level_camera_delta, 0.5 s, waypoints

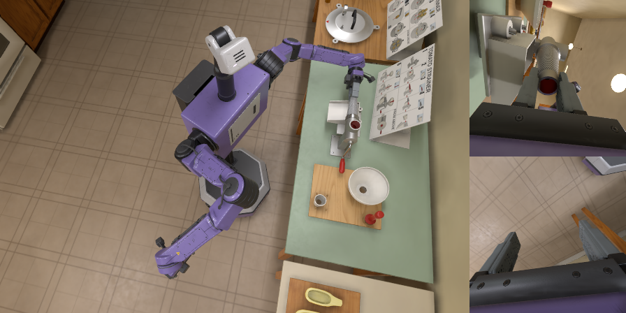R -264 1210 50, 0 100 0, 61 0 79, 94. L 496 1208 779, -21 0 -98, 5 -100 -1, 31. Base. Camera 1378, -5 93 38, 100 5 0

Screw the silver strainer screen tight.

R501500500500500500500 L503501499497500488469 B500500500
